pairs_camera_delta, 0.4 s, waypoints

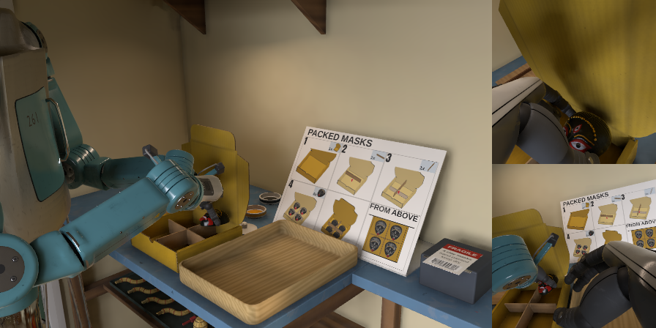R -115 76 1007, -40 36 84, 86 -17 48, 34, tips 15 22 124, 24 71 125, 6 71 125. L -85 134 1254, 44 82 37, 27 27 -92, 39, tips 15 -10 124, 15 -83 125, 6 -45 63. Base. Camera 571, -3 -96 -29

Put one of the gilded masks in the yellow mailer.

R: position x=-1 y=-1 z=+0 rotation rx=+0.0 ry=+0.0 rz=+0.0 thumb thumb_x=+0 thumb_y=+1 thumb_z=+0 | L: position x=+0 y=+6 z=+1 rotation rx=-0.2 ry=+0.2 rz=+0.0 grip=-15 thumb thumb_x=+2 thumb_y=-24 thumb_z=-4 index index_x=+2 index_y=+25 index_z=-4 middle middle_x=+0 middle_y=+0 middle_z=+1 | base forward=+0 left=+0 turn_left=+0.0
